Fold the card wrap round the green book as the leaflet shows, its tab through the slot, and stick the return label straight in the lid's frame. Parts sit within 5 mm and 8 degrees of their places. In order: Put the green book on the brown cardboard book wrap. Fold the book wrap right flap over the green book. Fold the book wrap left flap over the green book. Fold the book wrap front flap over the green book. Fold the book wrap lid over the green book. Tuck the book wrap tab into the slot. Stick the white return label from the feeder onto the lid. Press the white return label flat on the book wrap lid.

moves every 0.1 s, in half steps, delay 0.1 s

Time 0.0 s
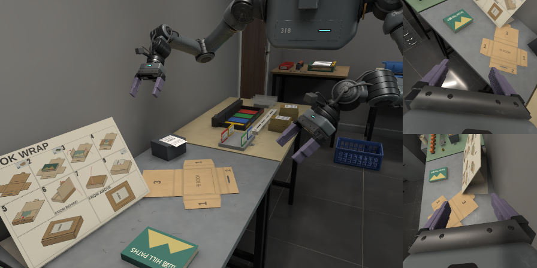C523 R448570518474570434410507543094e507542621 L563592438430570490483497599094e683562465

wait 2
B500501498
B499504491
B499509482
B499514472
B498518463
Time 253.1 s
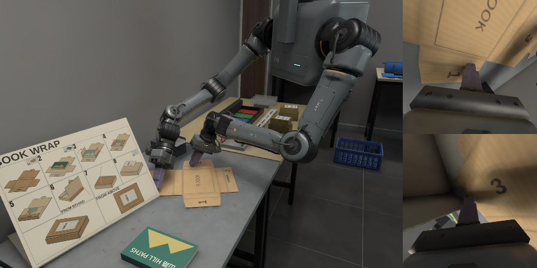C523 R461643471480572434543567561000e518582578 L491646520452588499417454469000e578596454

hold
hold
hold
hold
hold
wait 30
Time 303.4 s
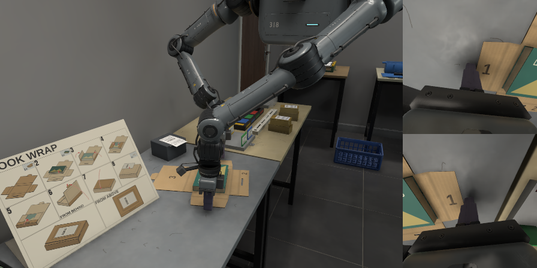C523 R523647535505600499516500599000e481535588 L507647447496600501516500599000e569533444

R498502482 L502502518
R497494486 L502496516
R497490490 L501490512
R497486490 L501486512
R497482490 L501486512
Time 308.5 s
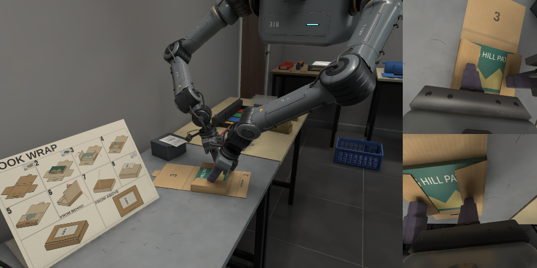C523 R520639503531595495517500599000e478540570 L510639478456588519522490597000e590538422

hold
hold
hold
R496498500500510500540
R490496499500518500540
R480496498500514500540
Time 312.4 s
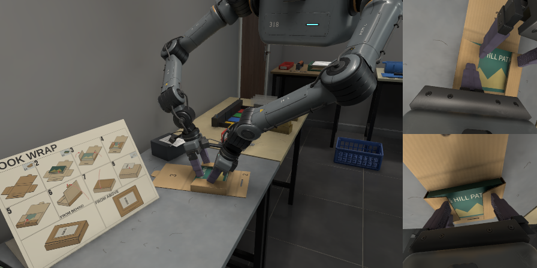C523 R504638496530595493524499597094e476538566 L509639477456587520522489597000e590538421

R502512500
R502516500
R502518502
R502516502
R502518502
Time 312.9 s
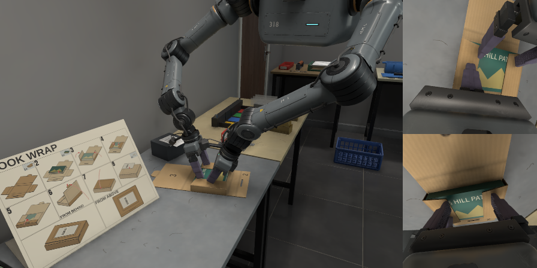C523 R504640496531595493524499597094e477539565 L509639477456587520522489597000e590538421

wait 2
L508488497502496498500
L516472496503490494500
L530478495509476485500e512494483
L544494494516462478500e521506490
L548502493517452474500
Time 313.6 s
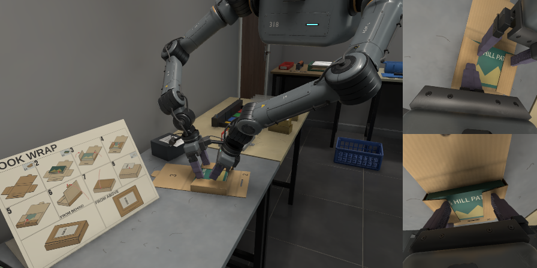C523 R504640496531595493524499597094e477539565 L514636476460590519508483598000e593537418

L542502494515448470500
L538502494513446471500
L538502494511446471500
L540504494509446471500
L538502496509444473500
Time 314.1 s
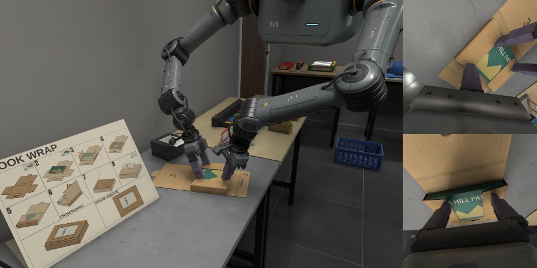C523 R504640496531595493524499597094e477539565 L525636474477596515455475586000e598543421

L538502496507444473500
L542506494503444474500
L546512493501444474500
L550520493500448476500
L548528493498458480500
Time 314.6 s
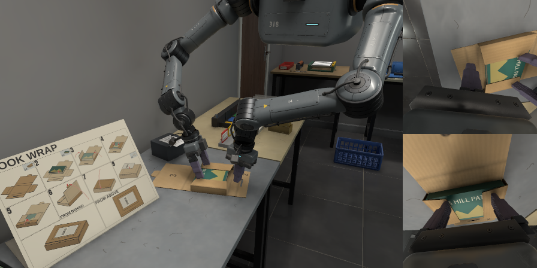C523 R504640496531595493524499597094e477539565 L536638473493599512413488548000e601549425

L544532494499468486500
L538530494499476490500
L532526495499484492500
L520518498499490494500
L510510499
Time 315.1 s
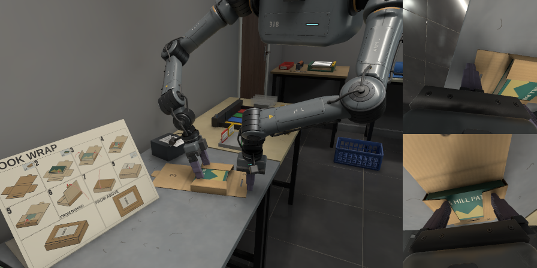C523 R504640496531595493524499597094e477539565 L546646471502599510403499525000e605552427

hold
hold
L502500500
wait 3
L504500500
hold
hold
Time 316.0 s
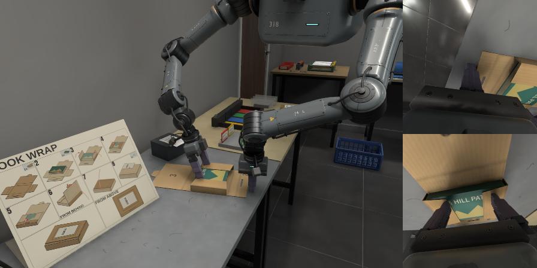C523 R504640496531595493524499597094e477539565 L547646471502599510403500524000e605553427

hold
L500506500500498500500
L496512500
L492510501
L490502503
L486502503
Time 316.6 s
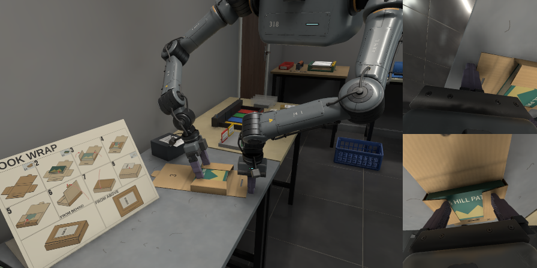C523 R504640496531595493524499597094e477539565 L546648471503599510403500524000e604553428

L484502504
L486496503501500506500
L490488503503500514500
L490480503506500521500
L488478505507500527500
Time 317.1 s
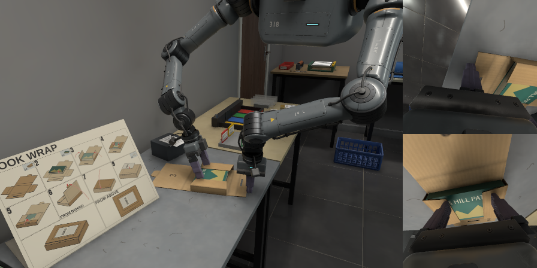C523 R504640496530595493524499597094e477539565 L544646472495599512403492524000e608553426

L486480505507500533500
L484478506510500537500
L483476508510500535500
L481476508509500531500
L473476509506500523500
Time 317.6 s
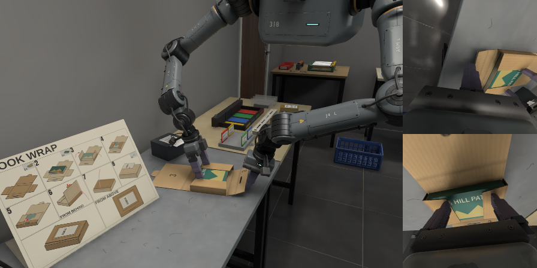C523 R504640496530595493525499597094e477539566 L542641472468593518409464522000e625551418

L467476511505502514500
L463480512506502503500
L461486512510504499500
L465490510512504495500
L469492507511506493500
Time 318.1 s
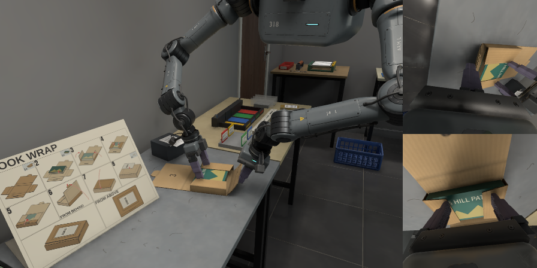C523 R504640496530595493525499597094e477539566 L535637474467591526411461522000e620551418

L469494507515508492500
L469496507519508494500
L471498507521506494500
L477500506519508494500
L479504506518508494500
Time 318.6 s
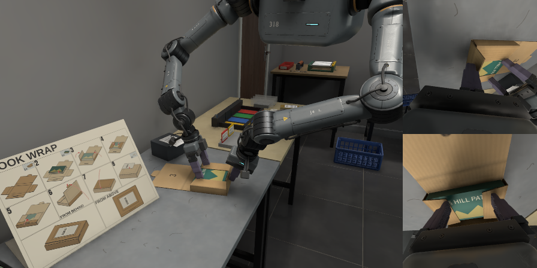C523 R504640496530595493525499597094e477539566 L528636476475587543410463522000e610549420

L481508506516506496500
L482516504512504499500
R504518502498498500500 L484522504506502501500
L492528503
L498530502
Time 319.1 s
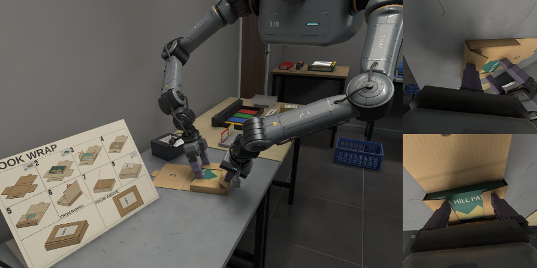C523 R504640496530595493525500597094e477539566 L525638476478582552410462522000e605549423

L502528500
hold
hold
hold
hold
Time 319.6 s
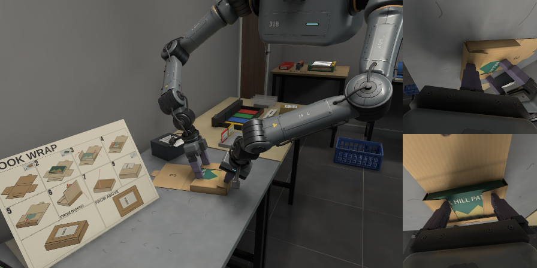C523 R504640496530595493525499597094e477539566 L524638476478582553410462522000e605549423

hold
R504496502
R498478504500502500500
R475474507506518501500 L504524500498498498500
R450482507513536505500
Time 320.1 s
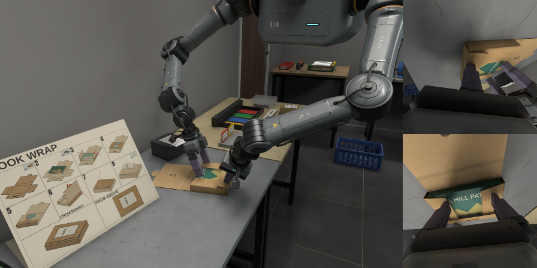C523 R502637497529595493530498595094e476537567 L524638476478582553410462522000e605549423

R442492508517550506500
R447500509519558506500
R451502509519560506500
R453502509517562508500
R452500507515562509500e496496498
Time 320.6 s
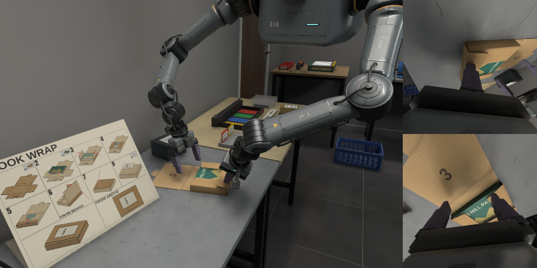C523 R488636499520598496575487565094e475536568 L524638476478582553410461522000e605549423

R453502509515562509500
R450500507515562509500
R453502509513564509500
R449508509511562511500
R445516512509558511500
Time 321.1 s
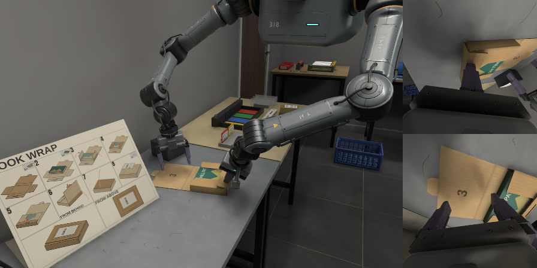C523 R474637501510599499599490509094e475536567 L524638476478582553410461522000e605550423

R447524509507548507500
R451530511505536506500
R458530506503524506500
R466526505502516504500
R478516504
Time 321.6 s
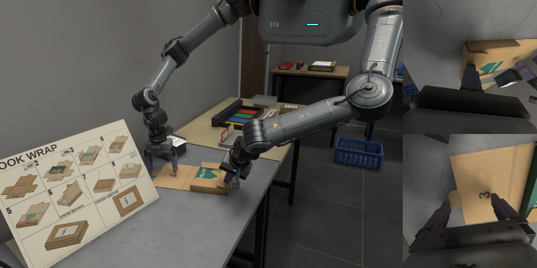C523 R462644503505600501597496477094e476539564 L524638476478582553410461522000e605550423

R490508503500504502500
hold
hold
hold
hold
R504510502
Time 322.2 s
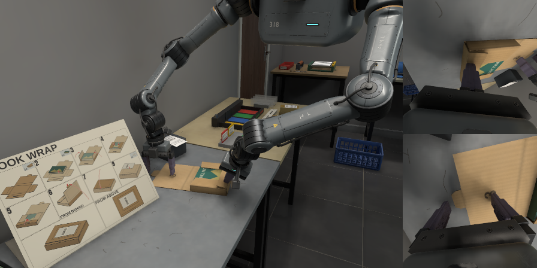C523 R461645503504600501597496476094e477539564 L524638476478582553410461522000e605550423

R508516501502500500500
R514512499
R516504496
R512498499501500508500
R510492499504500516500
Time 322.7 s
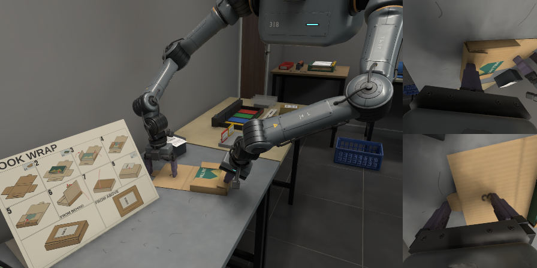C523 R463647503501600503597500475094e478540563 L524638476478582553410462522000e605550423

R514490499504500516500
R518490498503500510500
R522490496500498500500
R528490495497498488500
R535490492496498480500
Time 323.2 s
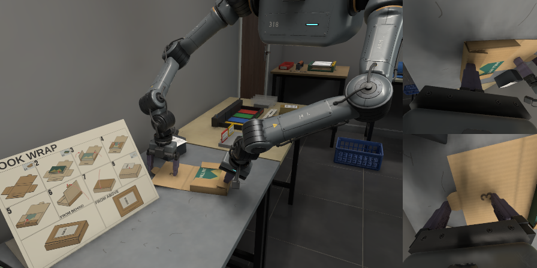C523 R465643502494600504597506475094e478540565 L524638476478582553410462522000e605549423

R531492493496500480500
R520494496497500488500
R514498499499500494500
R498492502
R477484506
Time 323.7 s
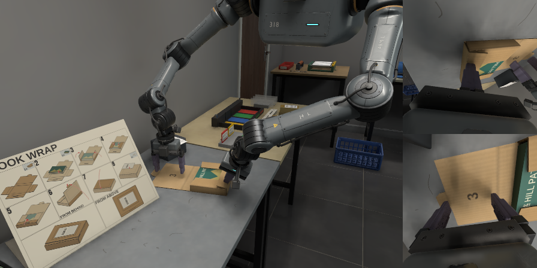C523 R470642501504600502597496476094e477540565 L524638476478582553410461522000e605550423

R465494512
R465512510
R479530506
R494538503
R507526507500492498500
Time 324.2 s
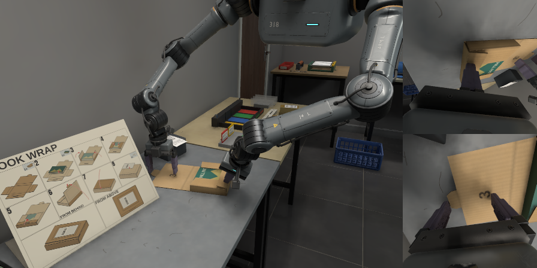C523 R464646503505600502597496475094e478540563 L524638476478582553410461522000e605550423

R513506513500486498500
R515496513500488498500
R517496506500492498500
R514502501
R512508499
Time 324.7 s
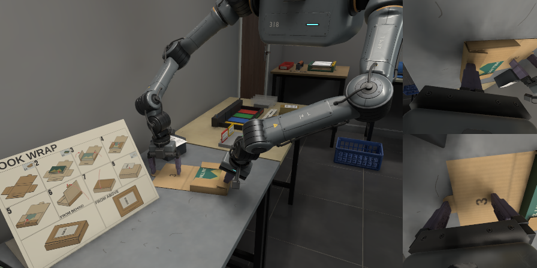C523 R467646504506600502599495484094e478540565 L524638476478582553410461522000e605550423

hold
R506504501
hold
hold
R510504499
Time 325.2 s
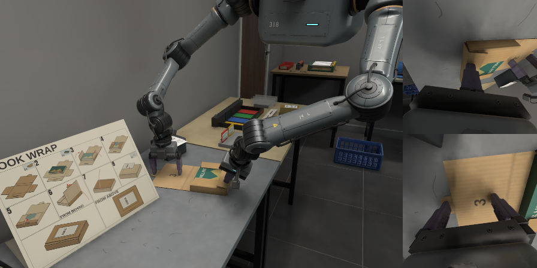C523 R468647504505600502599496484094e478541565 L524638476478582553410462522000e605550423

R514502499498500498500
R514498499488500499500
R508490501478500502500
R502484502472502505500e497474571
R502478500468504505500
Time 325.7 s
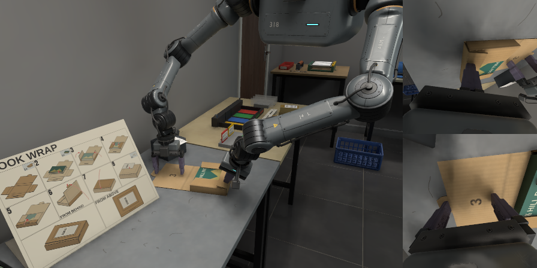C523 R470645504502599488599496484094e478538576 L524638476478582553410461522000e605550423

R506468497474508497500
R509456493483512488500
R513448489490512485500
R521446492496510482500
R529444491500508482500
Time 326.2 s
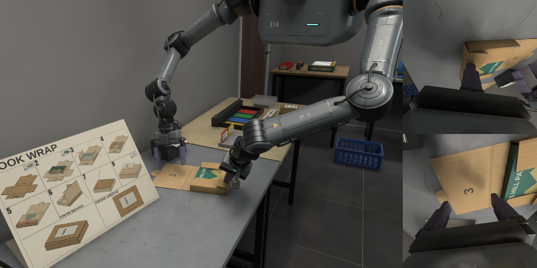C523 R473633502509596473596484476094e477531585 L524638476477582553410461522000e605550423

R533444491502506484500
R539448490504500483500
R545452489508496481500
R553460487512492483500
R557470488517490486500
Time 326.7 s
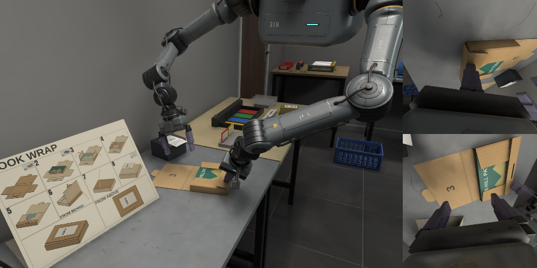C523 R485619498525595479592471475094e475530582 L524638476478582553410461522000e605550423

R551482491519490490500
R539490492516492494500e489506449
R524496496510496497500e488494465
R512498499506498497500e492492481
hold
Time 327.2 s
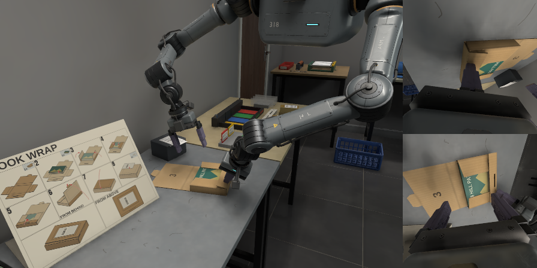C523 R494616496531595492592468476094e472531572 L524638476478582553410461522000e605549423

hold
hold
R482512506502500504500e493492495
R465524510503500508500e489486491
R447534511503500512500e493492491
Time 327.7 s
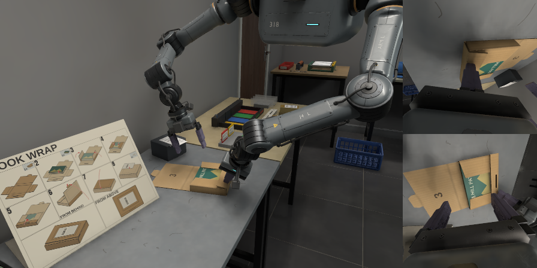C523 R491619497528596494593471476094e471529570 L524638476477582553410461522000e605550423

R437542514506500516500
R433548515506498516500
R431546515506498516500
R431546515506500516500
R431546515506500518500
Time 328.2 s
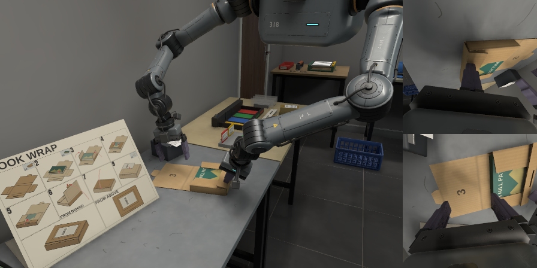C523 R472631501515599499596485476094e471531567 L524638476477582553410461522000e605550423

R443546514504500516500
R455546513503500512500
R469546509503500508500
R480542504501500508500
R492536503
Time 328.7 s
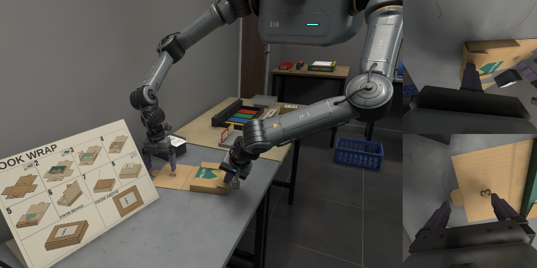C523 R461643503505600502597496476094e473534562 L524638476477582553410461522000e605550423

R504530502
R512516499
R518504498500500502500
R514496497503500510500
R512492499504500516500
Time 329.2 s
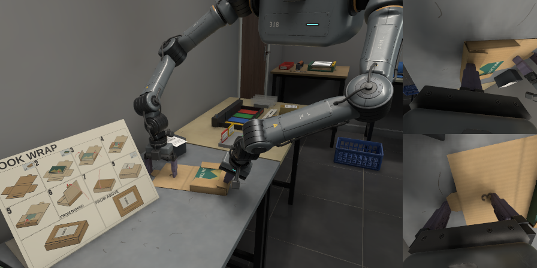C523 R463647503500600503597500475094e474536562 L524638476478582553410461522000e605550423

R514490497503500514500
R514490497503500510500
R518488496500500500500
R522486496497500490500
R524488496496500482500
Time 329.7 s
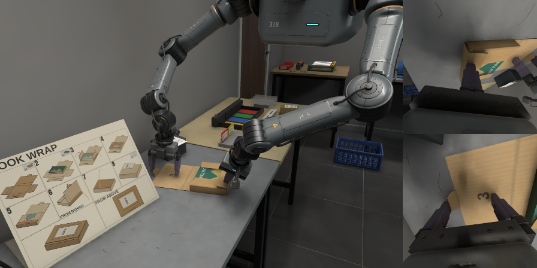C523 R466644502495600504597506475094e474536563 L524638476478582553410461522000e605550423

R528492495496498482500
R526498495497498488500
R522504496497500492500
R516504496
hold
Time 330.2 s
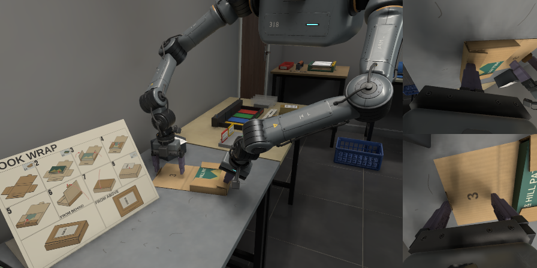C523 R471643501504600501597497475094e474536563 L524638476478582553410461522000e605550423

R504502502
hold
hold
hold
R494490503
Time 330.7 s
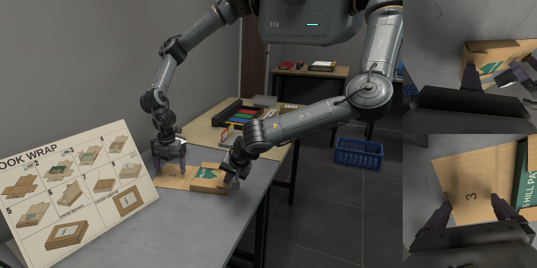C523 R471643500504600501597497475094e475536563 L524638476478582553410461522000e605550423

R486480505
R473484509
R465494510
R463502510
R467510509
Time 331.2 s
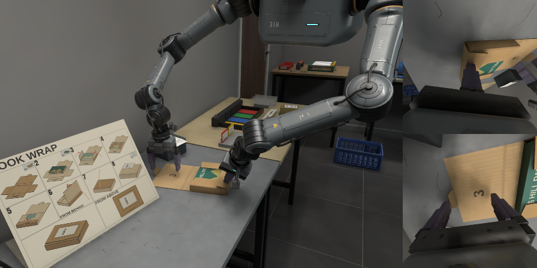C523 R464640502504600501597496475094e473534564 L524638476477582553410461522000e605550423

R481520506
R492522503
R500518502
hold
R500504502
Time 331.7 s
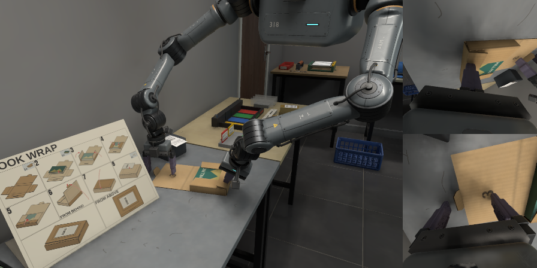C523 R462645503504600501597496475094e474535563 L524638476477582553410461522000e605550423

hold
R500500502
hold
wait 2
R508510499
R516518498502500502500
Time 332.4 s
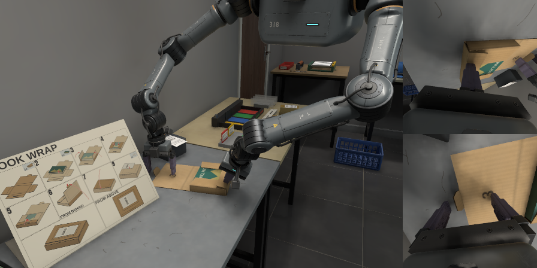C523 R462645503504600501597496475094e474536562 L524638476477582553410461522000e605550423

R519512504502492500500
R515500511500486496500
R513494513500488496500
R517496506500492498500
R514502503
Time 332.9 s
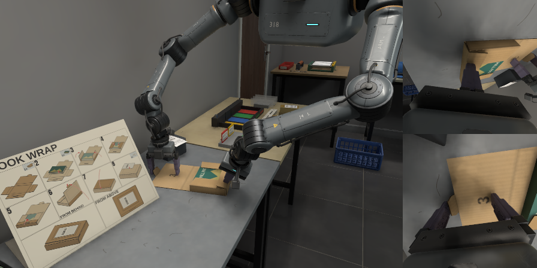C523 R466646504505600502598495483094e474536564 L524638476477582553410461522000e605550423

R512508501
R508508499
hold
hold
hold
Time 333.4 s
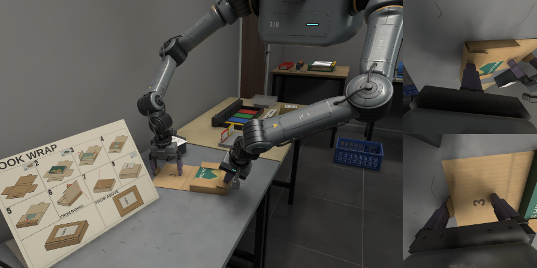C523 R468647504505600502599495484094e475537563 L524638476477582553410461522000e605550423

R508502501
R512502499
R510496501490502503500
R508490501478502504500
R508484501470500505500
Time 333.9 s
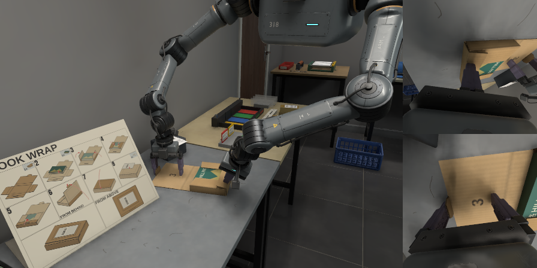C523 R469646504503600494598496483094e475536570 L524638476478582553410461522000e605550423

R510480499468502505500
R514468495474508497500
R517456492481512488500
R523448490490512483500
R531444487496510480500
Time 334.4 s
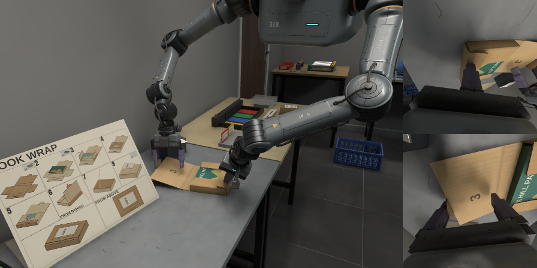C523 R471636503504597475596489476094e475529583 L524638476478582553410461522000e605549423

R539444486498506480500
R547446485498502480500
R557450484502498478500
R565456483506496477500
R565462483512492479500e488502465
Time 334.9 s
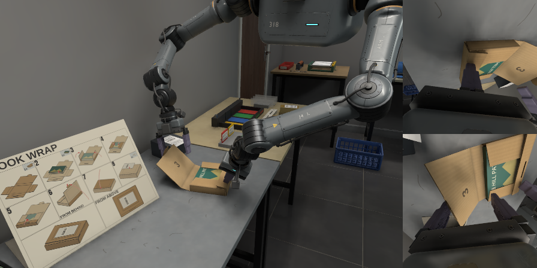C523 R481621499519595477593474473094e472525583 L524638476478582553410461522000e605550423

R563470486516490482500
R553480487517490488500 L506524501
R545490491515492492500
R530494495512494495500
R516498496
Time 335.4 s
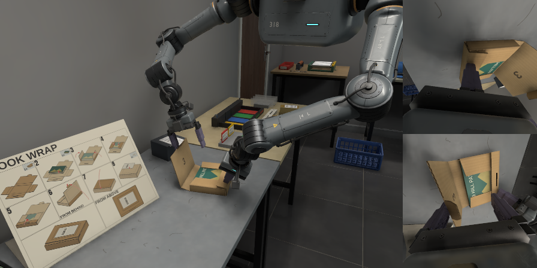C523 R494617496530595492592469476094e471528572 L524638476478582553410461522000e605550423

R506500499
hold
R502500502
hold
R502502500502500498460
R501506486504500498460
R497514472504498498460e496504456
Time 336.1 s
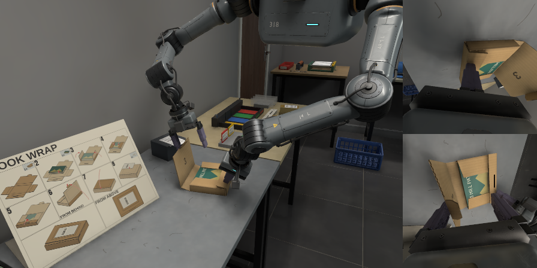C523 R494617496531595493592469476094e471529569 L524638476478582553410461522000e605549423

R490522463502498498500e493500448
R484530461e499506452
R480534464500500502460
R479536468500500504460
R480532482501500506460
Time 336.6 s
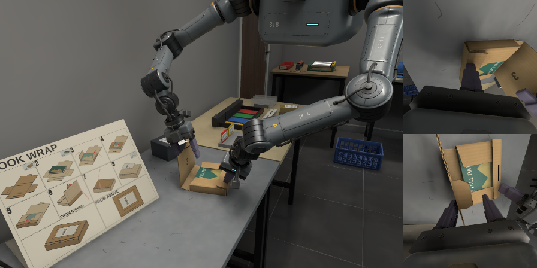C523 R490624486531595496592469476043e471531556 L524638476477582553410461522000e605549423

R482524498501500508464
R482518506501498512500
R490514503501498512500
R502510500501498508500
R500508500501500506500
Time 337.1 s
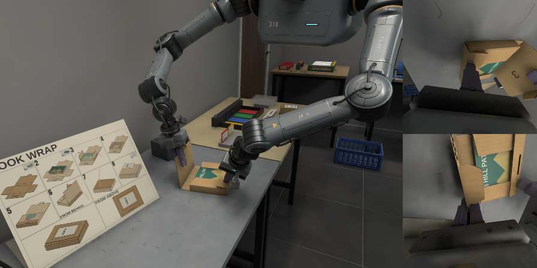C523 R483629486519598498595481475008e471532554 L524638476478582553410462522000e605549423

R500508500
R504506500
R514500497500498502500
R523494494501500508500
R531490491501500508500
